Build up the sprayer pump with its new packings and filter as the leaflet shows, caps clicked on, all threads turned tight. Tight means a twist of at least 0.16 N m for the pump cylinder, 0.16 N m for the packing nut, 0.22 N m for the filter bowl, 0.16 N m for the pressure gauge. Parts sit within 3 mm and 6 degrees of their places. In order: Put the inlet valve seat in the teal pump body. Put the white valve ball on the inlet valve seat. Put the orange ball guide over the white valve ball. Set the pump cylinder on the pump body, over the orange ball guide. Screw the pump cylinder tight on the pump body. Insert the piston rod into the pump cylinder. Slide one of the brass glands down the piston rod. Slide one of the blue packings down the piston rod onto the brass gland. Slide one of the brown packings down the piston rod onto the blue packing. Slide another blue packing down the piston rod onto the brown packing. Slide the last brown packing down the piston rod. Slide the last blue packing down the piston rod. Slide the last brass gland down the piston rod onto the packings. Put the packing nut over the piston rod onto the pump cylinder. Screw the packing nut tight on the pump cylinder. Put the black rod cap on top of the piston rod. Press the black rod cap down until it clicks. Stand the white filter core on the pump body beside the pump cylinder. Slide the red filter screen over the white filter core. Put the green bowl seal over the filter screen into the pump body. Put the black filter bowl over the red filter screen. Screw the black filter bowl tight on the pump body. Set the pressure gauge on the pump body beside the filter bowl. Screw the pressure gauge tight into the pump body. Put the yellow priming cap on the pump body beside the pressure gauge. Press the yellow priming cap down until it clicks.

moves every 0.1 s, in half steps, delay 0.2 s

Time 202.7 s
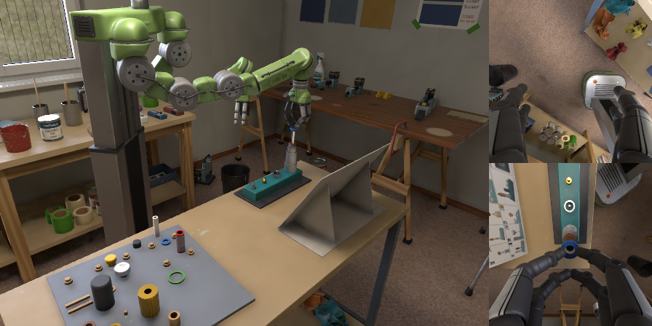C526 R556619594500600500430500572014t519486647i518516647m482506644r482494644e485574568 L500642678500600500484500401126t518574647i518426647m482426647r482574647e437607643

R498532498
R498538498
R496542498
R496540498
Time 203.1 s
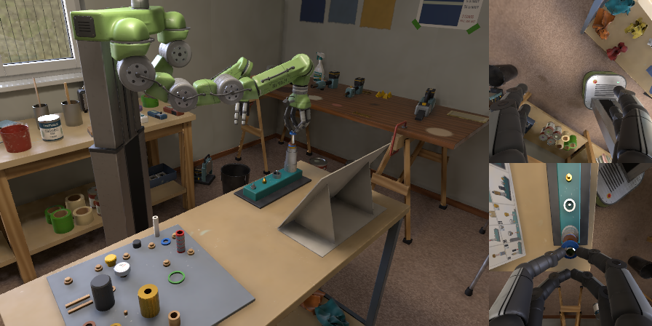C526 R556624594500600500430500572014t519486647i518516647m482506644r482494644e485578568 L500642678500600500484500401126t518574647i518426647m482426647r482574647e437607643

R496534498
R496524498
R496512498
hold
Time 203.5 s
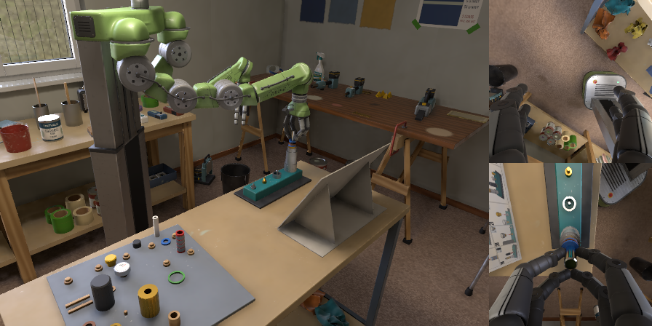C526 R556633594500600500430500572014t519486647i518516647m482506644r482494644e484583567 L500642678500600500484500401126t518574647i518426647m482426647r482574647e437607643

hold
Rt500509496i500485494m500495498
Rt500505497i500490496m500500499r500500499
Rt500497499i500500499m500510502r500490502
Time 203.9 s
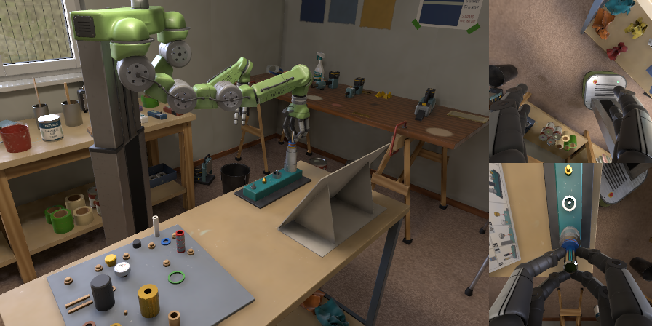C526 R556634594500600500430500572014t519486647i518516647m482506644r482494644e484584567 L500642678500600500484500401126t518574647i518426647m482426647r482574647e437607643

Rt500491500i500507500m500517503r500483503
Rt500490501i500509500m500516503r500484503
hold
Rt500497500
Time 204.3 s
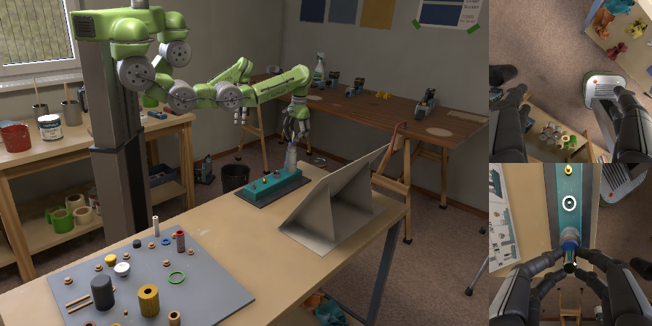C526 R556634594500600500430500572022t519480646i518519646m482517646r482483646e484584567 L500642678500600500484500401126t518574647i518426647m482426647r482574647e437607643

Ri500501500
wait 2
R496476498t500498500i500502500m500502500r500498500
R496452496
R500426482m500502500
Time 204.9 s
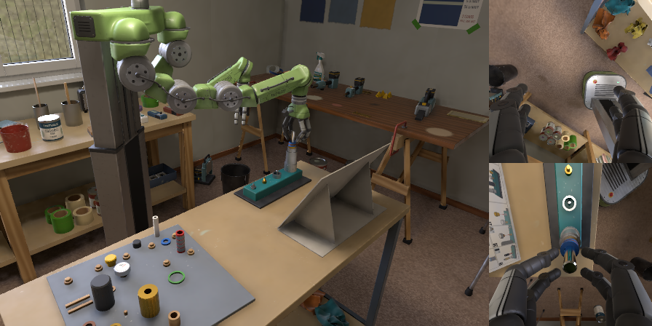C526 R556634594500600500430500572033t519476646i518524647m482524647r482476647e484584567 L500642678500600500484500401126t518574647i518426647m482426647r482574647e437607643

R499416462500504500500
R500420428500520500500
R497440397500540500500
R494460379500550500500
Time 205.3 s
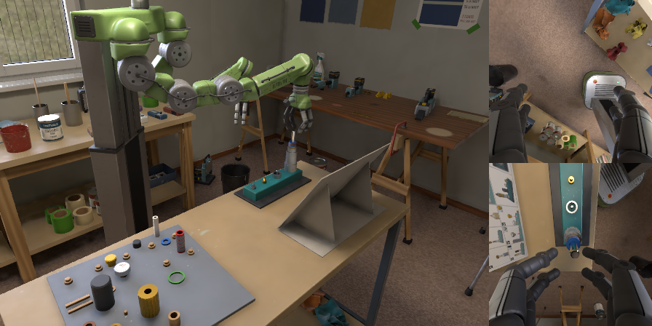C526 R556621591501600500431500573037t519474646i518526647m482526647r482474647e485577566 L500642678500600500484500401126t518574647i518426647m482426647r482574647e437607643

R491474371500554502500
R487486370500554502500
R481492370498552502500
R475498371498550502500
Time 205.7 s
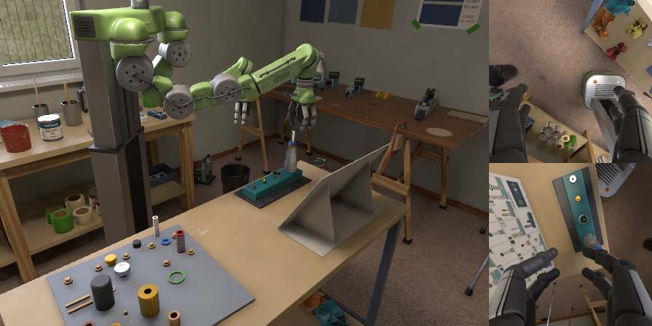C526 R556611568501600501458500591037t519474646i518526647m482526647r482474647e484575554 L500642678500600500484500401126t518574647i518426647m482426647r482574647e437607643

R473500373500550502500
R469504375500550502500
R463506374498550500500e469490443 Le502502500
R458508378498548500500
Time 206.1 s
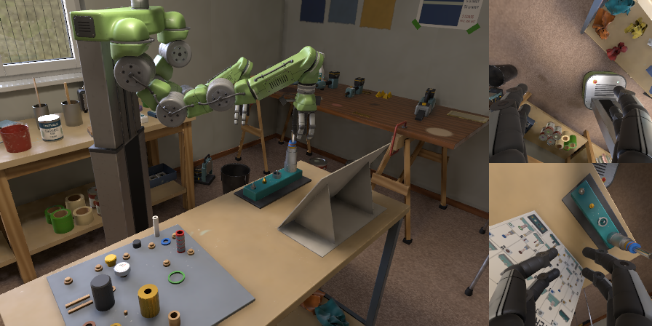C526 R552610541501600500494500600037t519474646i518526647m482526647r482474647e480576540 L500642678500600500485500401126t518574647i518426647m482426647r482574647e437607643

R454508380500548500500
R450512381500548502500
R448512383498546502500
R443516387500546502500
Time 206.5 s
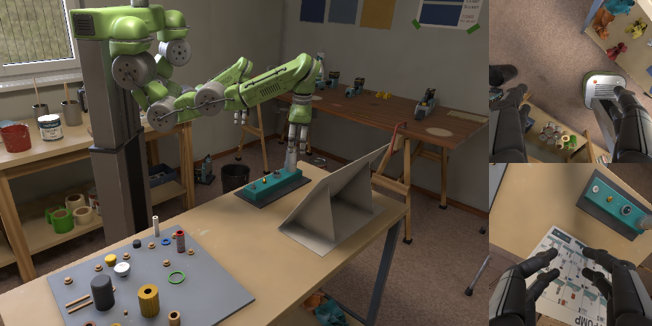C526 R544612515501600500529500596037t519474646i518526647m482526647r482474647e472576528 L500642678500600500484500401126t518574647i518426647m482426647r482574647e437607643

R439516388500546500500
R435514390498546500500
R431516392498546500500
R429518396500546502500
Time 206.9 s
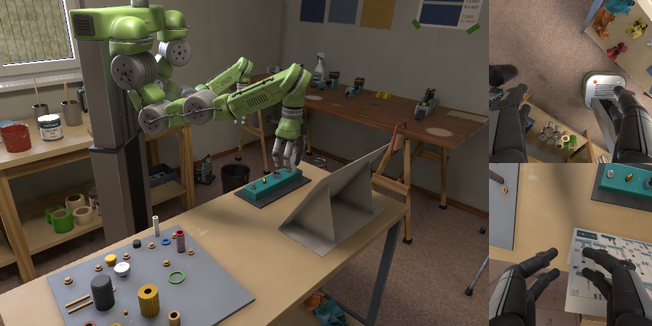C526 R533615491500600500560499580037t519474646i518526647m482526647r482474647e466580518 L500642677500600500484500401126t518574647i518426647m482426647r482574647e437607643

R426518399500546502500
R422518401498546500500
R418520405498546500500
R415522408500546500500
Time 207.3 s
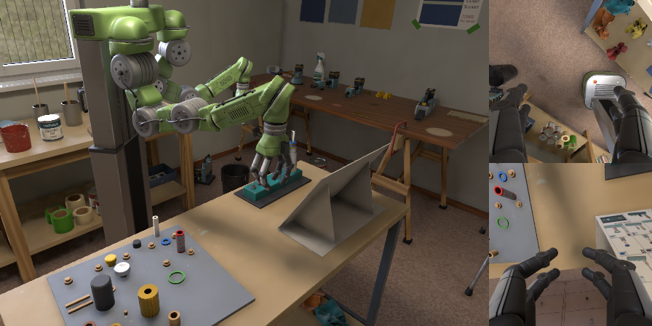C526 R518619468500600500583500556037t519474646i518526647m482526647r482474647e459584508 L500642677500600500485500401126t518574647i518426647m482426647r482574647e437607643

R411522410500546502500
R409522414498546502500
R407522416498546500500
R404526420500546500500
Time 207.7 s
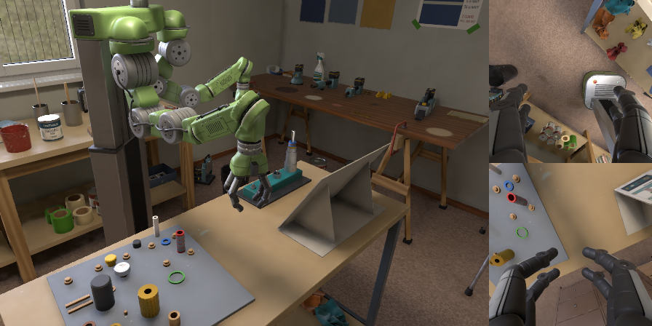C526 R503623451500600500596500529037t519474646i518526647m482526647r482474647e451589499 L500642677500600500484500401126t518574647i518426647m482426647r482574647e437607643

R402526423500546500500
R398526429498548502500
R395526433498548502500
R395526437498548502500
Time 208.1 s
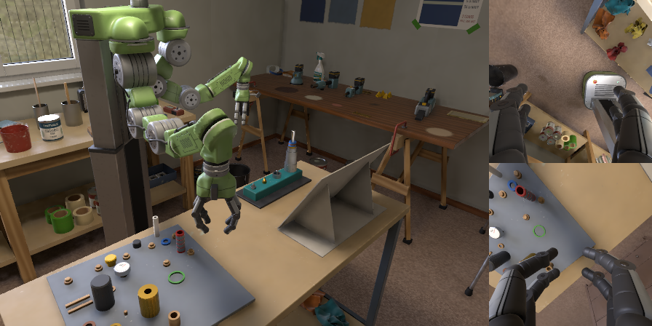C526 R481629431500600501600500491037t519474646i518526647m482526647r482474647e442594491 L500642677500600500484500401126t518574647i518426647m482426647r482574647e437607643

R393528439498548500500
R390530442498548500500
R388532446500548500500
R388532452500550500500
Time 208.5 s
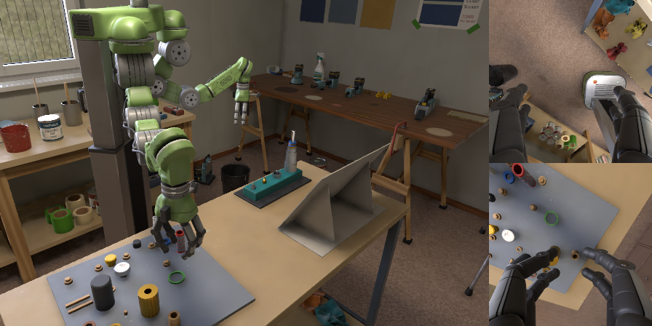C526 R459636416500600500590500457037t519474646i518526647m482526647r482474647e433600483 L500642677500600500484500401126t518574647i518426647m482426647r482574647e437607643

R387534456498550502500
R385538462498550502500
R384540466498552500500
R386544470498554500500
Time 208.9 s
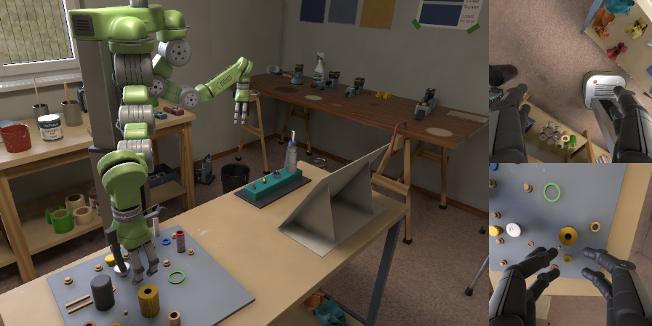C526 R436643405500600501569501428037t519474646i518526647m482526647r482474647e423605477 L500642677500600500484500401126t518574647i518426647m482426647r482574647e437607643

R392548475498552502500
R411558482498536502500
R435562488498516500500
R466558497498504500500
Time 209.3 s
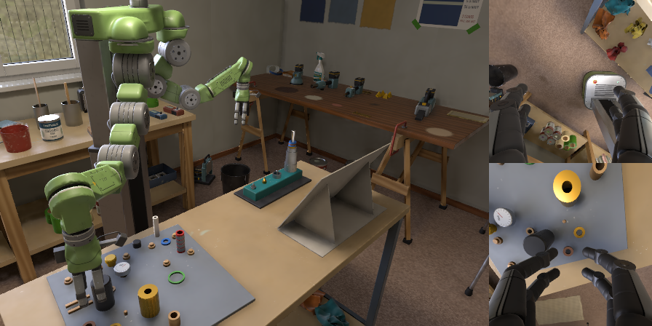C526 R412653398500600501537501407037t519474646i518526647m482526647r482474647e412606473 L500642677500600500484500401126t518574647i518426647m482426647r482574647e437607643

R490544501
R502526502
hold
hold
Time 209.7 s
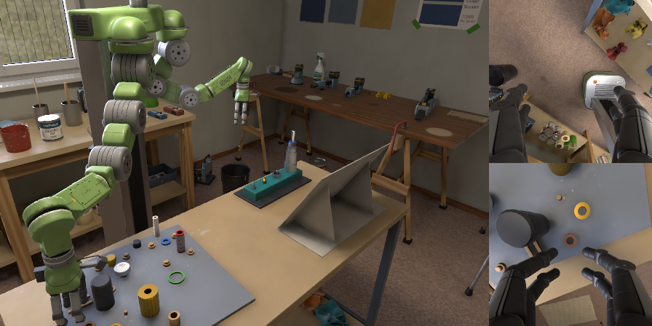C526 R403664396500600501529501404037t519474646i518526647m482526647r482474647e408608473 L500642677500600500484500401126t518574647i518426647m482426647r482574647e437607643

hold
hold
hold
R500498504
R501498506
